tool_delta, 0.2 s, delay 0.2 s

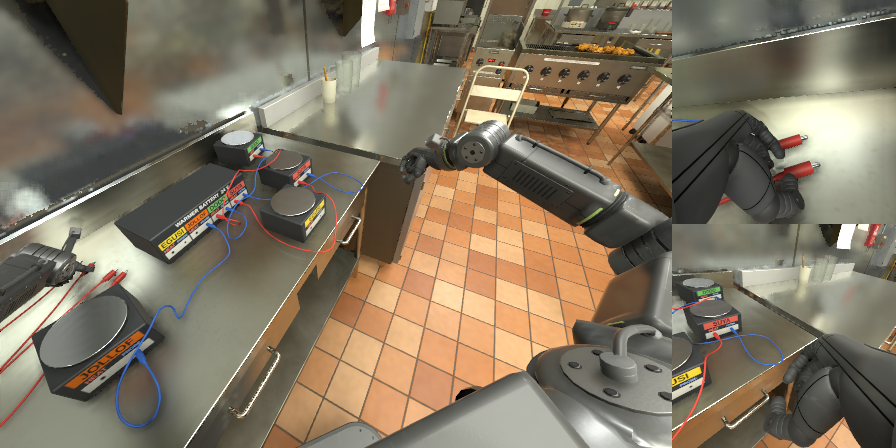R 164 350 517, -54 84 2, -1 -2 100, 8, tips 15 25 91, 15 55 91, 5 36 62, -8 33 56, -18 32 50. L -678 546 369, -1 89 46, 100 0 4, 10, tips 14 -24 90, 14 -56 92, 5 -37 63, -8 -34 56, -18 -32 50. Base. Head -20 45. Camera 560, 0 71 71, 100 0 0

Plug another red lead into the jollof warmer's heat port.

R500500500500500500499t500500500i500500500m500500500r500500499l500500500 L494501517502500498501t500500500i500501500m500500500r500500500l500500500 B500500500 E501500
